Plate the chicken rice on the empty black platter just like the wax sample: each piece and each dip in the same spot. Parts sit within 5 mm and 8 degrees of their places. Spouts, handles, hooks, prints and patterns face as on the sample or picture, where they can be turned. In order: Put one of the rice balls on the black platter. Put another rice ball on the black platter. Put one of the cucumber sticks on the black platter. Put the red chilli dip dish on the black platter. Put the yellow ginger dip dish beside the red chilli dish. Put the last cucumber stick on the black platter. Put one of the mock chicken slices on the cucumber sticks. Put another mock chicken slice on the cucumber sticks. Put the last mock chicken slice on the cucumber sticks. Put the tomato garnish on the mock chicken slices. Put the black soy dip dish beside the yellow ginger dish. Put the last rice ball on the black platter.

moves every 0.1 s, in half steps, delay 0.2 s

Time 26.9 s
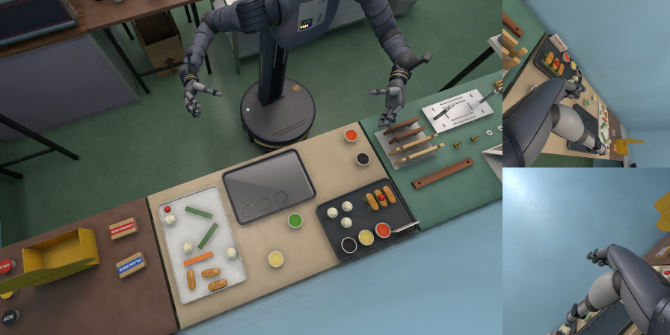C572 R462698373584489447448457426096t515488623i521606624m504606625r487607622l472604602e452727492 L610699368414491450457464582096t515512623i521394624m504394625r487393622l472396602e654736481

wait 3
R500502500e506494499 L500502500e497492507
Re511488498 Le495484510
Re512484500 Le496482512
Re512484500 Le496480512
Re513482499 Le494476513
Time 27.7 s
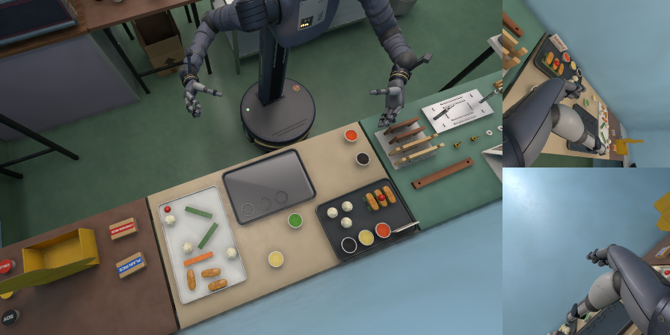C572 R463698373584489447448458426096t515488623i521606624m504606625r487607622l472604602e453726492 L610699368414491451457464582096t515512623i521394624m504394625r487393622l472396602e653734482

Re515478498 Le493472516
Re514476496 Le493470516
Re514474496 Le493470516
Re514474496 Le494468513
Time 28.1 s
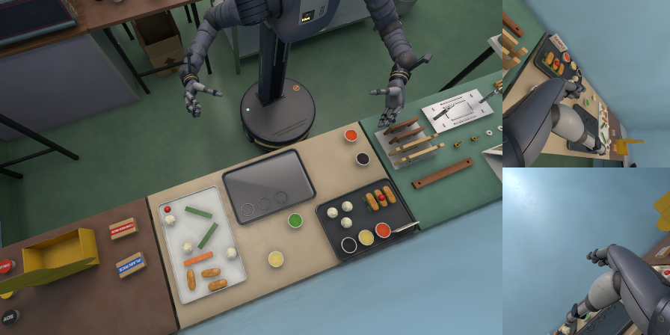C572 R462698373584489447448458426096t515488623i521606624m504606625r487607622l472604602e456722491 L610699368414491450457464582096t515512623i521394624m504394625r487393622l472396602e652729485

Re514474496 Le494468513
Re513474494 Le493468511
Re513474494 Le493466511
Re513472494 Le495466510
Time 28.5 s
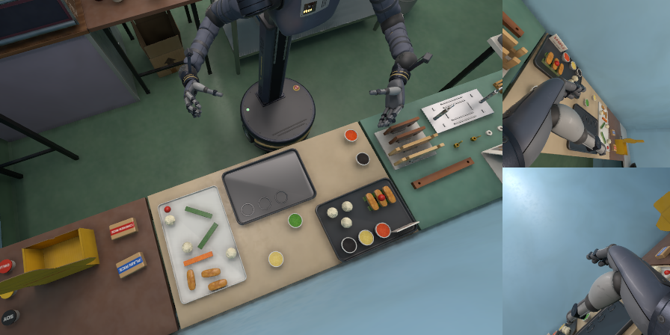C572 R462698373584489447448457426096t515488623i521606624m504606625r487607622l472604602e459716490 L610700368414491451457464582096t515512623i521394624m504394625r487393622l472396602e651722488

Re512472493 Le494466509
Re510476494 Le495470508
Re509480495 L500500500e496476505
R500498500e506484494 L500498500e496482505
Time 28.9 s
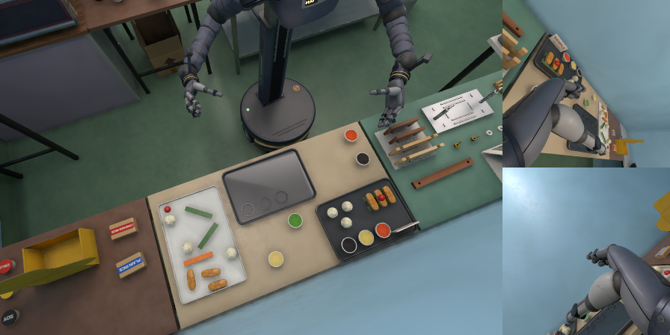C572 R462698373584489447448457426096t515488623i521606624m504606625r487607622l472604602e462710489 L610700368414491451457464583096t515512623i521394624m504394625r487393622l472396602e649715490

Re503486498 Le497486502
hold
hold
hold
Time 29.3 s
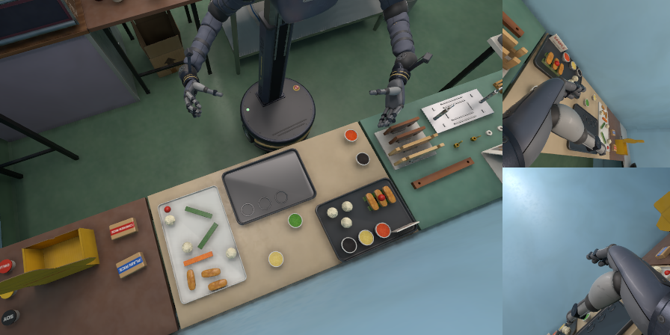C572 R463698373584489447448457426096t515488623i521606624m504606625r487607622l472604602e464706488 L610699368414491450457464582096t515512623i521394624m504394625r487393622l472396602e648710491

hold
B500500499
B500500493
B500500482
B500500469
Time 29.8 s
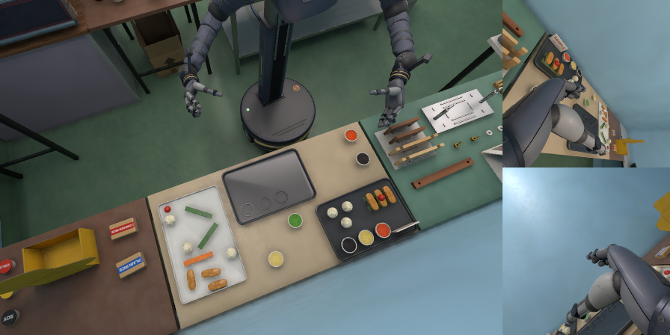C572 R462698373584489447448457426096t515488623i521606624m504606625r487607622l472604602e464706488 L610699368414491451457464582096t515512623i521394624m504394625r487393622l472396602e648710491

L497498499 B500500458
R497500502 B500500449
L497500499 B500500442
B500500435
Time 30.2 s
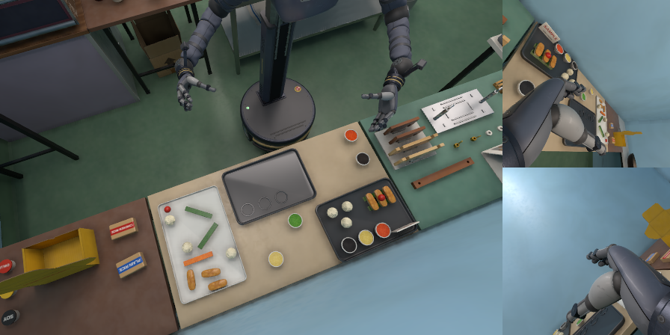C572 R453698381580489440442457431096t515488623i521606624m504606625r487607622l472604602e464706494 L599699363410491458464464586096t515512623i521394624m504394625r487393622l472396602e648710482

B500500429
R498500501 B500500425
B500500423
L498498501 B500500423
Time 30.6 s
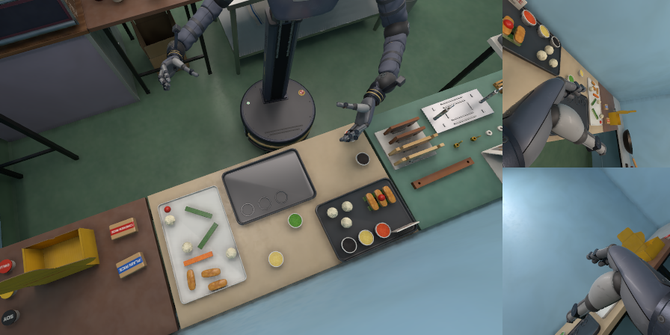C572 R434698400566489426430457443096t515488623i521606624m504606625r487607622l472604602e467706509 L574699354403491476481464591096t515512623i521394624m504394625r487393622l472396602e645710461

B500500424
L500500500 B500500427
B500500431
B500500438
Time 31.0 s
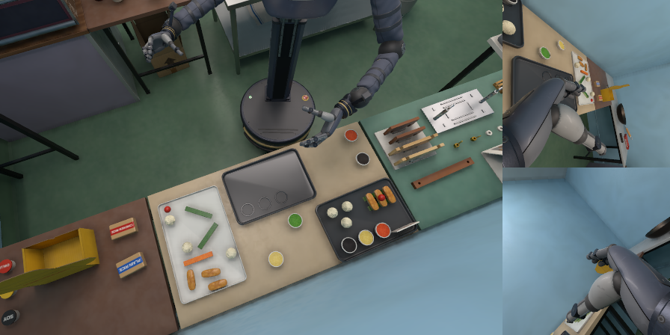C572 R416698428547489413418458461096t515488623i521606624m504606625r487607622l472604602e474706526 L541699350400491500503464593096t515512623i521394624m504394625r487393622l472396602e635710437

B500500446
R502498499 B500500455
B500500464
R501500497 L504500500 B500500475
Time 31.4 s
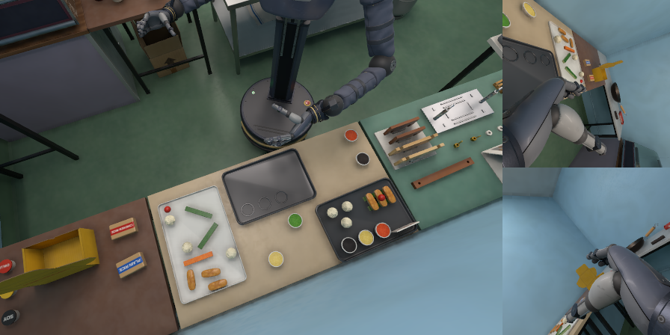C572 R406698453529489405412458478096t515488623i521606624m504606625r487607622l472604602e482706539 L514699353402491519521464591096t515512623i521394624m504394625r487393622l472396602e624710420

B500500486
R501500497 L503500498 B502500496
B510500500
B522500501
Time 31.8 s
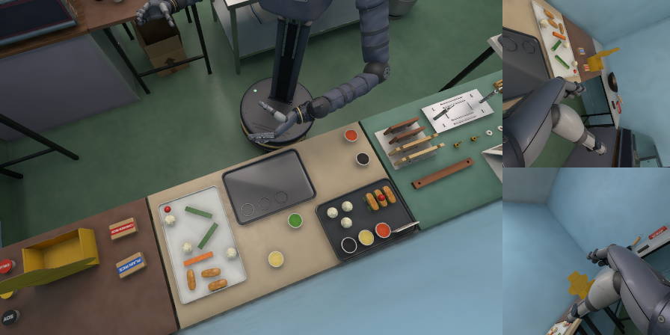C572 R404698464521489403411458485096t515488623i521606624m504606625r487607622l472604602e487706543 L503699355404491527528464589096t515512623i521394624m504394625r487393622l472396602e618710414

B534500501
B545500500
B553500500
B559500500
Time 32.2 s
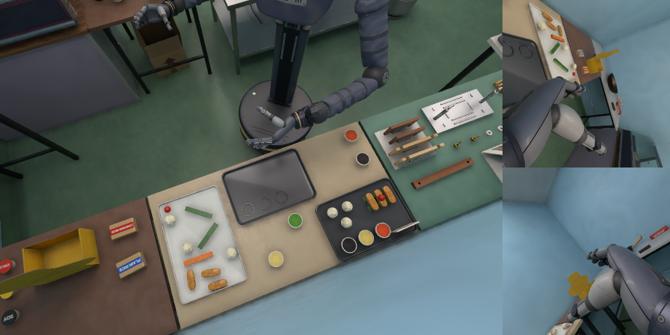C572 R402698457521488403411457485096t515488623i521606624m504606625r487607622l472604602e484706535 L501699348404491527528464589096t515512623i521394624m504394625r487393622l472396602e616710405

L500500500 B562500500
B563500500
B562500500
B558500500
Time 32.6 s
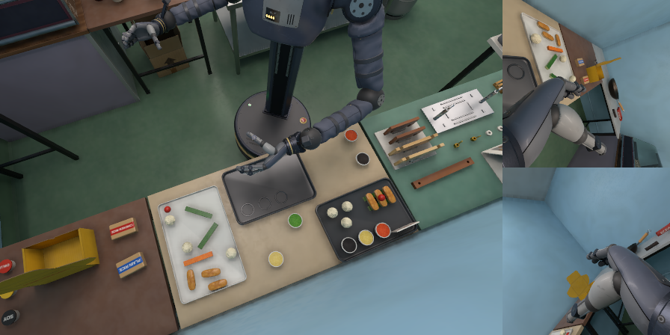C572 R394698432521489403411457485096t515488623i521606624m504606625r487607622l472604602e476706511 L493699323404491527528464589096t515512623i521394624m504394625r487393622l472396602e608710381

B552500499
B544500500
B534500500
B522500500
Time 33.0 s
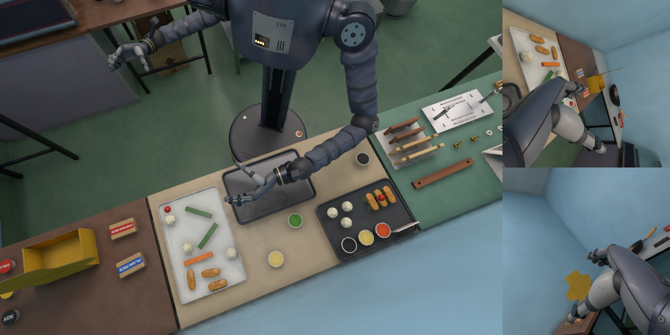C572 R386698407521489403411458485096t515488623i521606624m504606625r487607622l472604602e468706487 L485700298404491527528463589096t515512623i521394624m504394625r487393622l472396602e600710357

B510500500
B502500505
B499500515
B499500528
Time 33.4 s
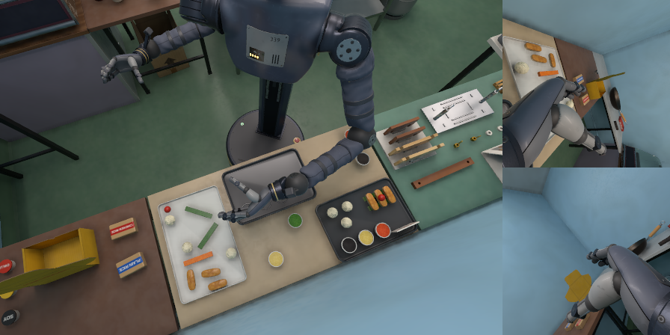C572 R382699396521489403411458485096t515488623i521606624m504606625r487607622l472604602e465706476 L482700287404491527529463589096t515512623i521394624m504394625r487393622l472396602e597710347

R501500495 B500500540
L502502496 B500500550
L503500498 B500500559
B500500566
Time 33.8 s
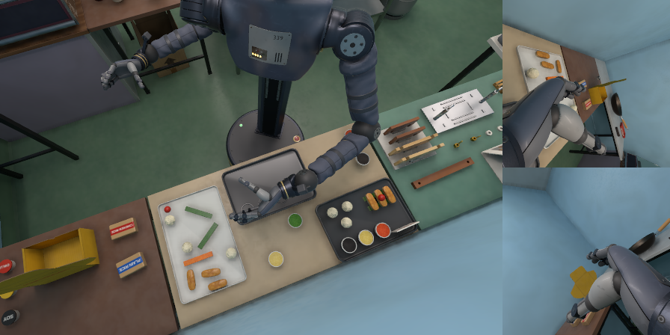C572 R385698387529489405412457478096t515488623i521606624m504606625r487607622l472604602e461706472 L492699286402491520522464591096t515512623i521394624m504394625r487393622l472396602e602710353

R501498502 B500500571
B500500574
R501500497 L502500499 B500500576
B500500575
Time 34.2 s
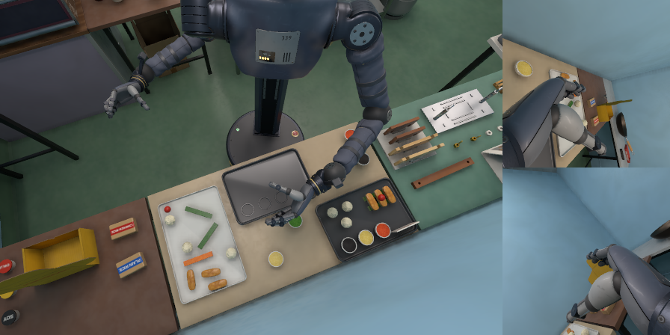C572 R394698361547489412418457462096t515488623i521606624m504606625r487607622l472604602e452706460 L520699283400491500504464593096t515512623i521394624m504394625r487393622l472396602e614710371

B500500572
B500500567
B500500560
R498500501 L497500499 B500500551
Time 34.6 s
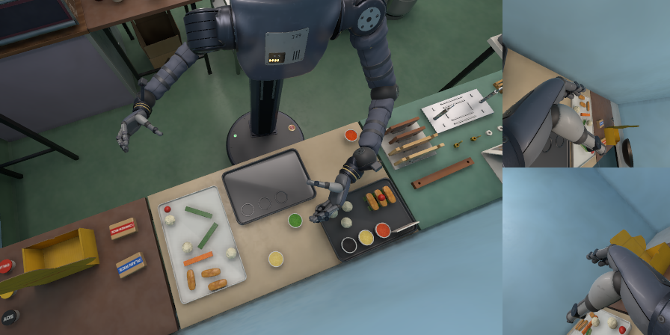C572 R412698334566489425429457444096t515488623i521606624m504606625r487607622l472604602e445706443 L551699287403491478482464591096t515512623i521394624m504394625r487393622l472396602e623710394

B500500540
B500500529
R498500501 B500500517
R497500502 L497500499
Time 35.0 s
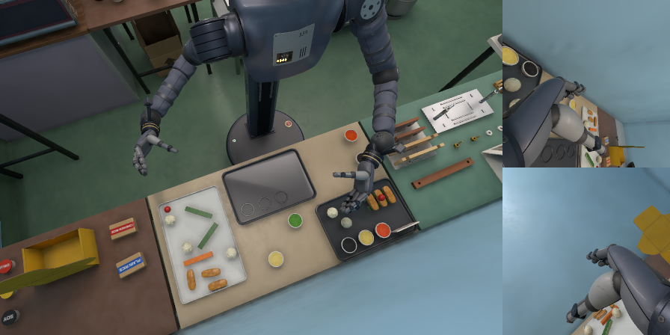C572 R427698318577489437439457433096t515488623i521606624m504606625r487607622l472604602e443706431 L572699294408491462468464587096t515512623i521394624m504394625r487393622l472396602e626710410

hold
hold
hold
L500500500
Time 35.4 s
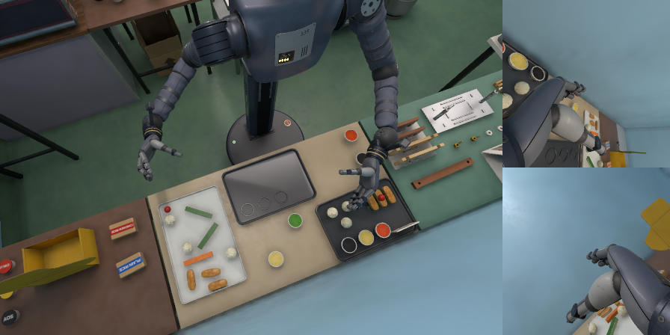C572 R430698315579489439441457431096t515488623i521606624m504606625r487607622l472604602e442706429 L576699295409491459465464586096t515512623i521394624m504394625r487393622l472396602e627710414

hold
hold
L525504506
L553510514
L581514521
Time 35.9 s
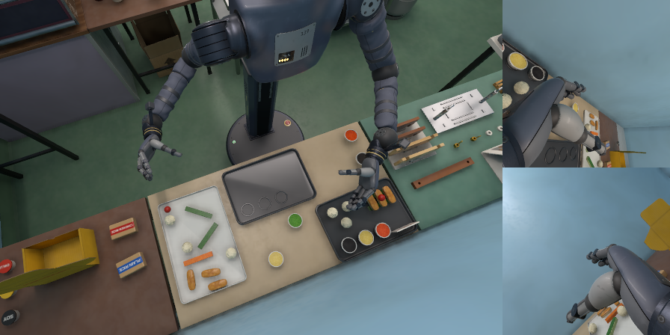C572 R430698315578489439441457432096t515488623i521606624m504606625r487607622l472604602e442706429 L576699295409491460465464586096t515512623i521394624m504394625r487393622l472396602e627710413

L594518524
L596516526
L586516522
L567512518
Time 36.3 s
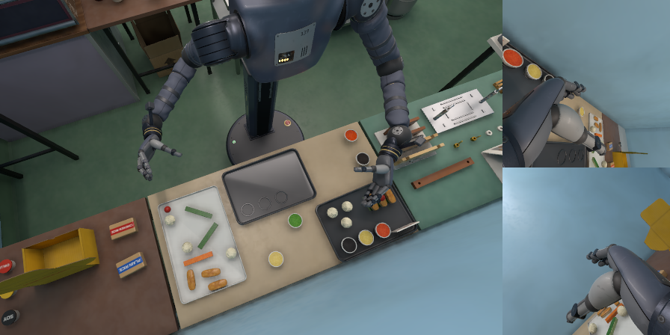C572 R430698315579489439441457432096t515488623i521606624m504606625r487607622l472604602e442706429 L592702299409491459465464586096t515512623i521394624m504394625r487393622l472396602e631708420

L548508513
L525504506
L507502500
hold
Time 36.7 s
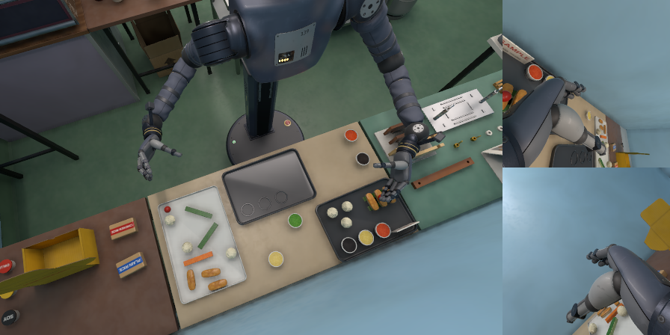C572 R430698315579489439441457432096t515488623i521606624m504606625r487607622l472604602e442706429 L607705303409491460465464586096t515512623i521394624m504394625r487393622l472396602e632707424

hold
hold
Ri499500500m500493500r500499500
Ri497500500m500467494r500480501l501492504
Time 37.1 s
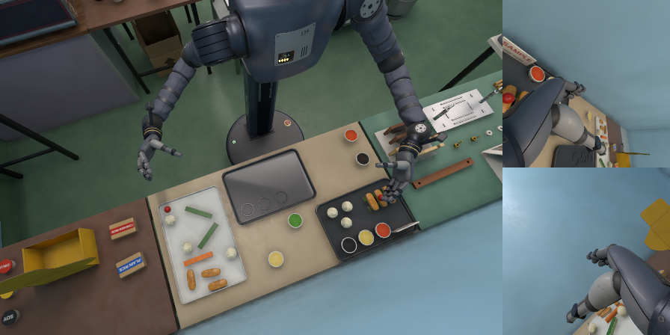C572 R430698315579489439441457432096t515488623i521606624m504606625r487607622l472604602e442706429 L608705303409491460465464586096t515512623i521394624m504394625r487393622l472396602e632707424

Ri495500500m501445473r501448487l503463506
Ri495500500m502449457r502437457l507439486
Rm502472461r502458447l506447460
Rr502486461l505473456
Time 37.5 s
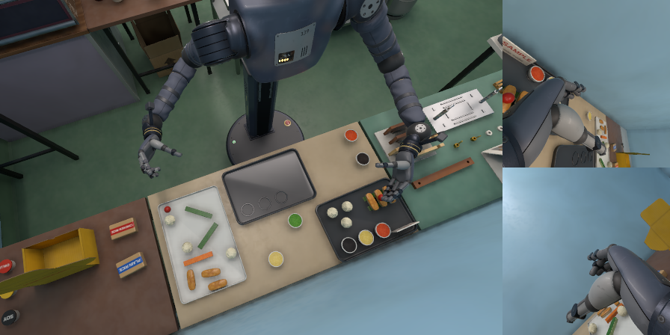C572 R430698315579489439441457432079t515488623i517605624m504560609r488567616l474579609e442706429 L608705303409491460465464586096t515512623i521394624m504394625r487393622l472396602e632707424

Rm500497492r501499487l501496474
Rm500500494r500500498l500500491
Rr500500498
R499500498l500500498
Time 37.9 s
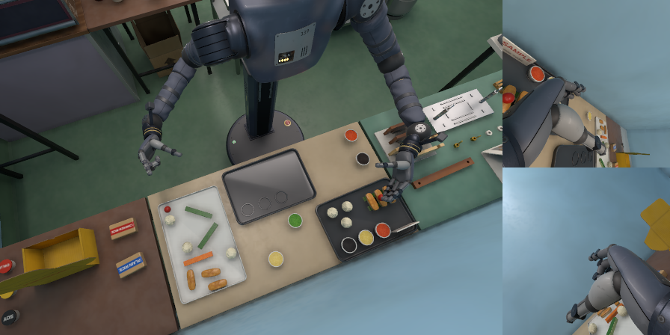C572 R430698315578489439441457432071t515488623i515605624m506543578r490540569l479539564e442706429 L608705303409491460465464586096t515512623i521394624m504394625r487393622l472396602e632707424

R497500490500504500500r500500498l500500498
R494502475502508499500r500500498
R492504463502512499500l500500498e492508484
R489504451503516498500e489508478
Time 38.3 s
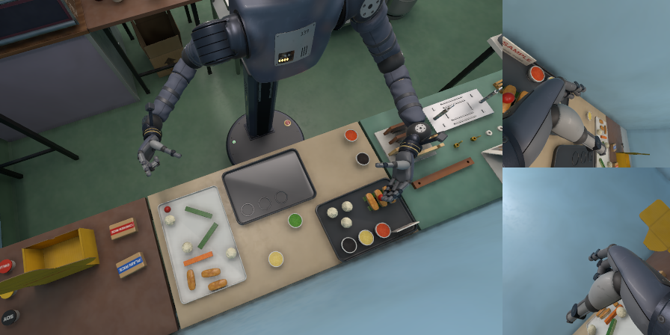C572 R429698314577489437439458433072t515488623i515605624m506544574r490540567l479538562e442707429 L608705303409491460465464586096t515512623i521394624m504394625r487393622l472396602e632707424

R485506441507520496500e490512471
R483510430509524495500e490516464
R484514423512526497500e489518460
R488518418515526498500e488518453
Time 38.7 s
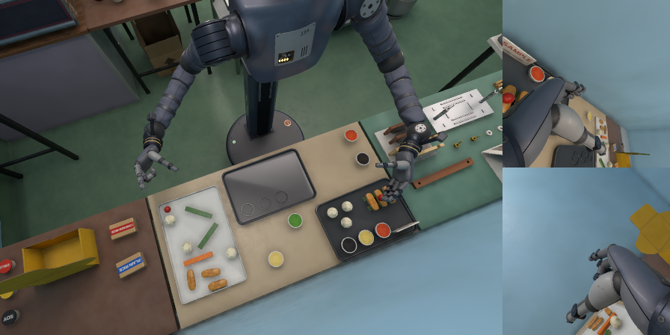C572 R426700302568489428430461440072t515488623i515605624m506544574r490540566l478539560e440709423 L608705303409491460465464586096t515512623i521394624m504394625r487393622l472396602e632707424

R491524416520526497500e488516449
R493530415527524498500
R498534417531522500500
R504536422534520503500
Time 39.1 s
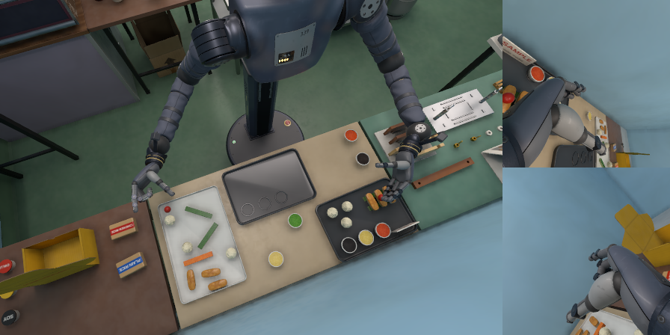C572 R423705283553498415419470450072t515488623i515605624m506544574r490540566l478539560e438713413 L608705303409491460465464586096t515512623i521394624m504394625r487393622l472396602e632707424

R511540430540518504500e485508441
R518542437543514505500e488506442
R524544448544508506500e488502442
R526540458542504507500e487498445
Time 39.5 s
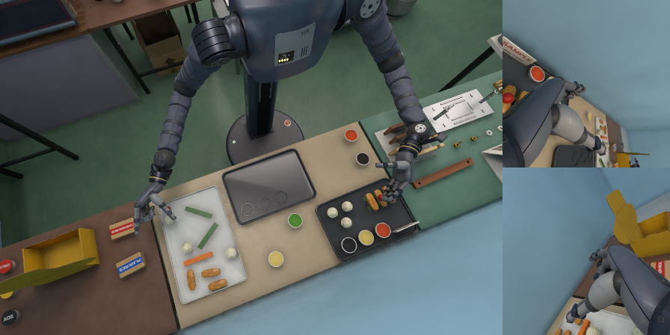C572 R424714266541523412413482455072t515488623i515605624m506544574r490540566l478539560e434715400 L608705303409491460465464586096t515512623i521394624m504394625r487393622l472396602e632707424

R527538467542502507500e487498447
R526534477541500510500e489496451
R525530487538498509500e489494455
R524524493534496510500e490492461
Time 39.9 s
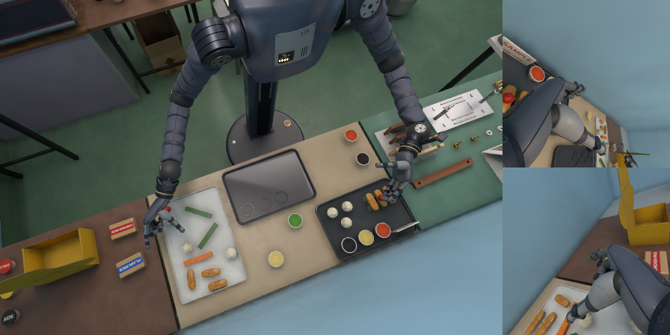C572 R430724258537551422412491453072t515488623i515605624m506544574r490540566l478539560e432715388 L608705303409491460465464586096t515512623i521394624m504394625r487393622l472396602e632707424

R521520499530494507500e492492467
R517516501525494506500e493494474
R513512502519496505500
R508506502512498504500
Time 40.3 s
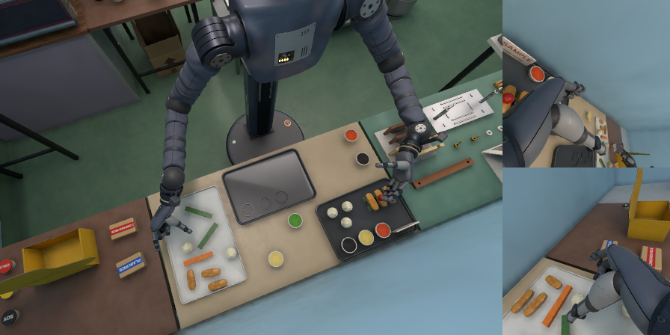C572 R435730257535571439414498449072t515488623i515605624m506544574r490540566l478539560e430714379 L608705303409491460465464586096t515512623i521394624m504394625r487393622l472396602e632707424

R504502502507498503500
hold
hold
hold
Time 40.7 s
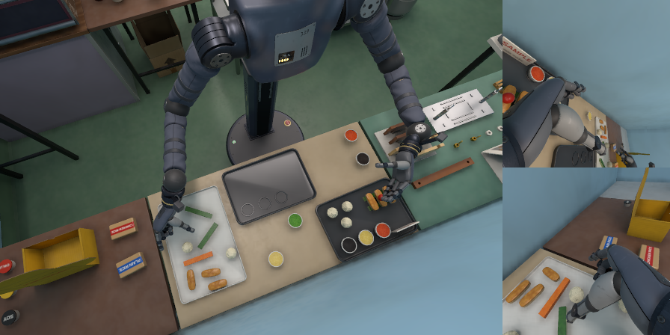C572 R436732258534577445415500447072t515488623i515605624m506544574r490540566l478539560e429713376 L608705303409491460465464586096t515512623i521394624m504394625r487393622l472396602e632707424

hold
hold
R500500500
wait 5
R500502500t500507502i500487502
R500504500t500512502i500483502
R500504500t500511501i500485501
R500504500t500511500i500489500
R500504500t500509500i500491500
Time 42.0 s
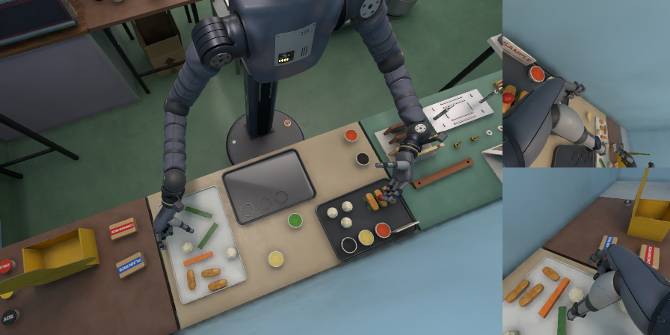C572 R436732258534577445415500447060t515494625i515594626m506544574r490540566l478539560e429713376 L608705303409491460465464586096t515512623i521394624m504394625r487393622l472396602e632707424

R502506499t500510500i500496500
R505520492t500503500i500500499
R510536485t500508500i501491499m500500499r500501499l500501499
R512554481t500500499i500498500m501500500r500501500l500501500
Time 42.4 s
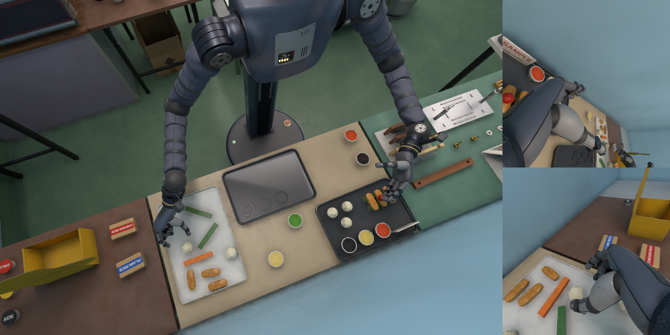C572 R436733258534577445415500447041t515507625i515582626m506544574r490540566l478539560e430713376 L608705303409491460465464586096t515512623i521394624m504394625r487393622l472396602e632707424

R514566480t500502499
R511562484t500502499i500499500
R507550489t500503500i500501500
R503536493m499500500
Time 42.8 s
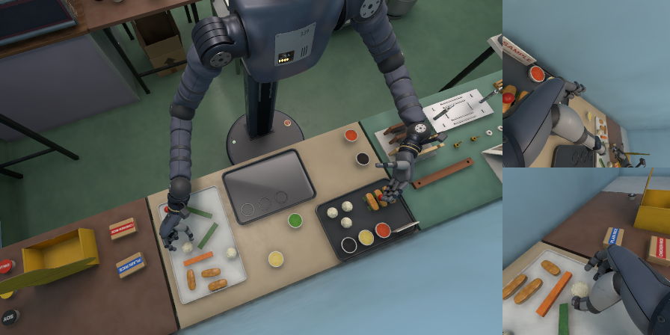C572 R438744254534577446415500447036t515510624i515579625m507544574r490541566l478539560e435716374 L608705303409491460465464586096t515512623i521394624m504394625r487393622l472396602e632707424

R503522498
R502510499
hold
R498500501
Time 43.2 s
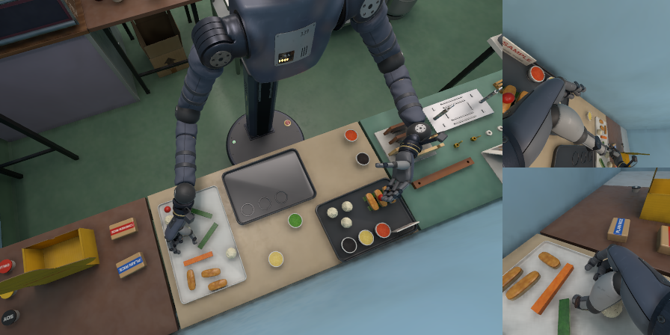C572 R440753252534576445415500447033t515513624i515580625m506544574r490541566l478540560e439718372 L608705303409491460465464586096t515512623i521394624m504394625r487393622l472396602e632707424

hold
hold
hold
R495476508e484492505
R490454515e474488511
